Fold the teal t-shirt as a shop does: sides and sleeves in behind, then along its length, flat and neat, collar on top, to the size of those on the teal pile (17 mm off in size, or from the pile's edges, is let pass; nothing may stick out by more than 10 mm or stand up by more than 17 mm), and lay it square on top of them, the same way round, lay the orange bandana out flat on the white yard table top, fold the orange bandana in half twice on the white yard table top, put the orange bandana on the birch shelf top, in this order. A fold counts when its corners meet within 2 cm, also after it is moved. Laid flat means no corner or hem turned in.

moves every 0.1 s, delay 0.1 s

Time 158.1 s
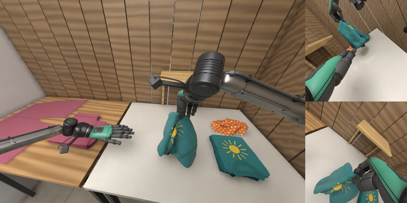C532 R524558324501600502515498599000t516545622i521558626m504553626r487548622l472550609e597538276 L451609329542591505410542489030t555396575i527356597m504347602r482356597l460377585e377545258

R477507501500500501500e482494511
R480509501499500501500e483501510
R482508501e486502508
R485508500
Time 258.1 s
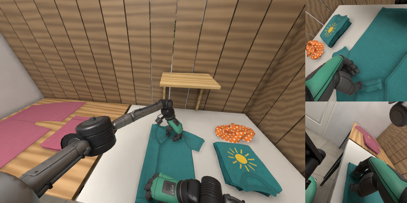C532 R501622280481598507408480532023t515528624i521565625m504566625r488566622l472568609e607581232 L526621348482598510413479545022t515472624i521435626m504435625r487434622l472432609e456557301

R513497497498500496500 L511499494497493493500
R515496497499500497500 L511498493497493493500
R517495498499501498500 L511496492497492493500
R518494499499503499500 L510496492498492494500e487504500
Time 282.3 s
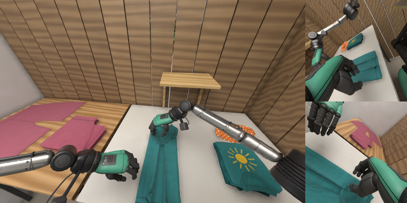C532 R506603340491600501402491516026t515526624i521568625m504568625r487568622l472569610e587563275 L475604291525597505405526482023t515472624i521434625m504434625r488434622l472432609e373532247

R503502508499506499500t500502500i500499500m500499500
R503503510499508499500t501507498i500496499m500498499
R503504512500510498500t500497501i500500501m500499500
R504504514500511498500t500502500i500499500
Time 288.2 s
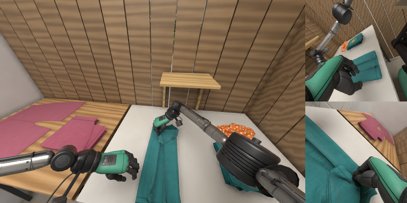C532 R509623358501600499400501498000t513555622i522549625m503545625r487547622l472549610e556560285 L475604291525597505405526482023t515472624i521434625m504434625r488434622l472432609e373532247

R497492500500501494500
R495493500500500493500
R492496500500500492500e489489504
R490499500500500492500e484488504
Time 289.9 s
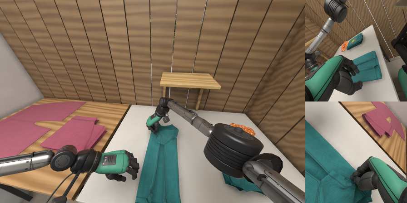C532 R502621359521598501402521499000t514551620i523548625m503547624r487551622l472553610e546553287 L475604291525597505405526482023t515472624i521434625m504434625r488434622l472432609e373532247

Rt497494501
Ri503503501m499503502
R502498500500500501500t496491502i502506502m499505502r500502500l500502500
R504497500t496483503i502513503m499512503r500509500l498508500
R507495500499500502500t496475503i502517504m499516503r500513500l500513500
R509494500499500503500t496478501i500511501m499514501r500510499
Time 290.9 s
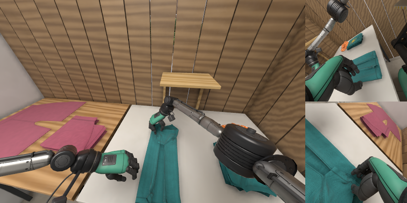C532 R506618359515599500401515499026t511525622i525564629m503566626r487566621l471568610e554554287 L475604291526597505405526482023t515472624i521434625m504434625r488434622l472432609e373532247

R511505500500501505500t502501501i498505499
R507506500500501505500t502501501i498500498
R504507500500501505500m501500500
R501508500500501504500
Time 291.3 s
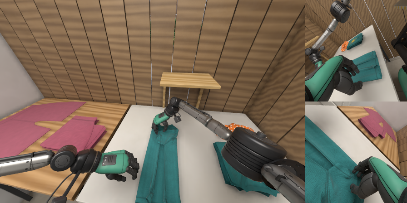C532 R510619359509600500400509501028t513526623i523570628m503567626r487567622l473569610e559556286 L475604291525597505405526482023t515472624i521434625m504434625r488434622l472432609e373532247

R501509500500501504500i499499499
R500509499500500504500t501500501
R500508499500500504500t502501501
R500506500
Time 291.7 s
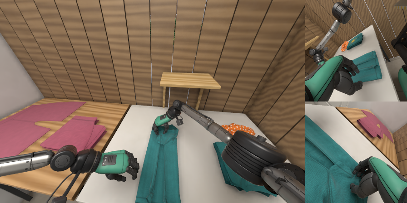C532 R511623359503600500400503502026t514526624i521567626m504567626r487567622l473569610e559559285 L475604291525597505405526482023t515472624i521434625m504434625r488434622l472432609e373532247

R501505500t501501500
R500504500500500500500
Rt501501500
Rm500501500
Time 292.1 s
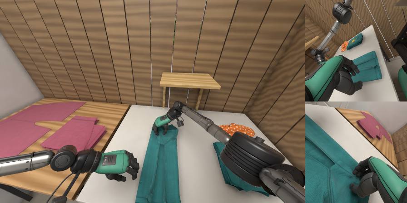C532 R510624360500600500400500501025t514526624i521566625m504566625r487567622l473569610e558559285 L475604291525597505405526482023t515472624i521434625m504434625r488434622l472432609e373532248

R501503499t501502500i499501500
hold
hold
Rt501505500i500497500m500497500r500496500l500496500
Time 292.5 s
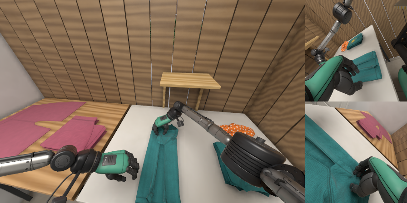C532 R511624359500600500400500502025t514526624i521567625m504567625r487567622l473569610e559559285 L475604291525597505405526482023t515472624i521434625m504434625r488434622l472432609e373532247

R501504500t501506500i500496500m500496500r500495500l500494500
Ri500495500r500495500
Rt500506500i500495500m500496501r500495500l500494500
Rt500507500i500495500m500496501r500495500l500494500
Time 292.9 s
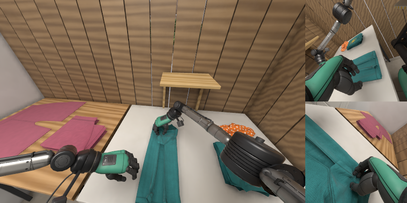C532 R511624360500600500400500502019t515529625i521563625m504563625r487562622l472563610e558559285 L475604291525597505405526482023t515472624i521434625m504434625r488434622l472432609e373532248

Rt500507499i500495500m500495500r500495500l500494500
Rt500503499i500494500m500494500r500495500l500494500
Ri500494500m500494500r500495500l500494500
Ri500493500m500495500r500495500l500494500
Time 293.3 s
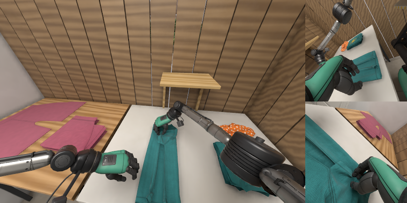C532 R511624360500600500400500502012t514531625i521558626m504558626r487556622l472556610e558559285 L475604291525597505405526482023t515472624i521434625m504434625r488434622l472432609e373532248

Ri500492499m500494499r500495500l500494499
Ri500492498m500494499r500495500
Ri500493498m500494500r500495500
Rm500495500
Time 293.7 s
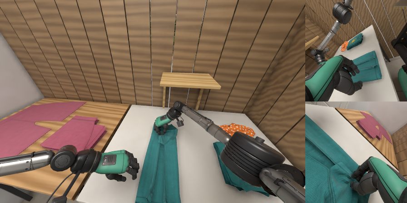C532 R510624360500600500400500502005t514531625i521550625m504552625r487550622l472549609e558559285 L475604291526597505405526482023t515472624i521434625m504434625r488434622l472432609e373532247

Rm500494500
Rt502515496i499495498m500497498
Rt503529489i498487494m501494496
Rt506540480i498481490m501491494
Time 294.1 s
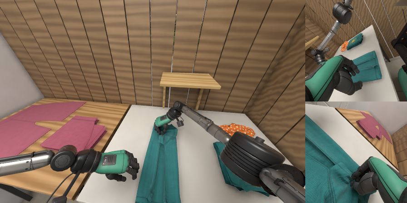C532 R510624360500600500400500501000t514533624i521548625m504549625r487547622l472549609e558559285 L475604291526597505405526482023t515472624i521434625m504434625r488434622l472432609e373532247

Rt506539480i496480490
R502503499t506537481i494482491
Rt507537481i496480489m503489495
Ri496479489m503488495
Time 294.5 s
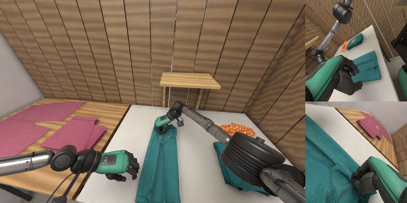C532 R511624359500600500400500502000t512538623i522547625m502549625r487547622l472549609e559559285 L475604291526597505405526482023t515472624i521434625m504434625r488434622l472432609e373532247

R502504500t508537480
R503504499m500487493
hold
hold
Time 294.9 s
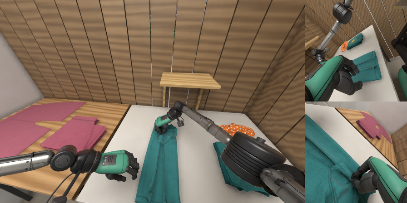C532 R511624360500600501400500502000t513538624i522548625m505550626r487547622l472549609e559559285 L475604291525597505405526482023t515472624i521434625m504434625r488434622l472432609e373532247

hold
hold
hold
R502504500
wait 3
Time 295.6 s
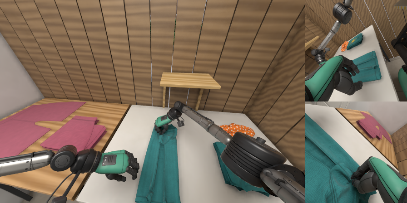C532 R511624360500600500400500501000t513538623i522548625m504550626r487547622l472549609e559559285 L475604291526597505405526482023t515472624i521434625m504434625r488434622l472432609e373532247

R502501500499500498500
R501497500499500496500
R499494500500500494500e501492503
R496492500500500493500 L500499500
R493494500500500493500
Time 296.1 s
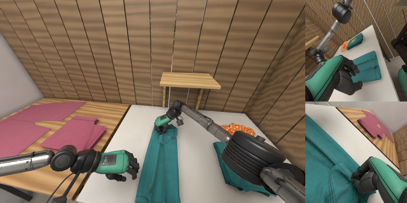C532 R511623359504600500400504501000t513538623i522547625m504550626r487547622l472549609e559558285 L475604291525597505405526482023t515472624i521434625m504434625r488434622l472432609e373532247

R489497500500500493500
R486499501500500492500
R485499501500500492500
R486499501500500494500
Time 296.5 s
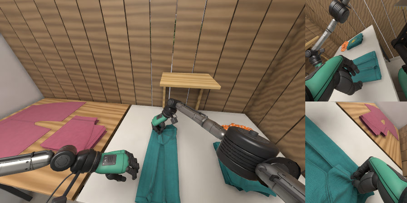C532 R508621359514599500401514501000t513538623i522547625m504550626r487547622l472549609e553555287 L475604291525597505405526482023t515472624i521434625m504434625r488434622l472432609e373532247

R489500500500500496500
R494500500
hold
hold
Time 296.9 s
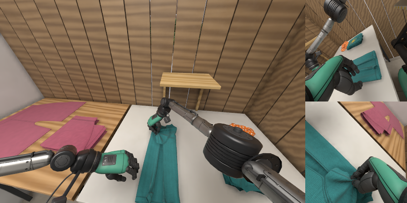C532 R503621360521598499402521501000t513538623i522547625m504550626r487547622l472549609e545552287 L475604291525597505405526482023t515472624i521434625m504434625r488434622l472432609e373532247

hold
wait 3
R502500500500500501500
R504500499500500503500
R507501499500500504500
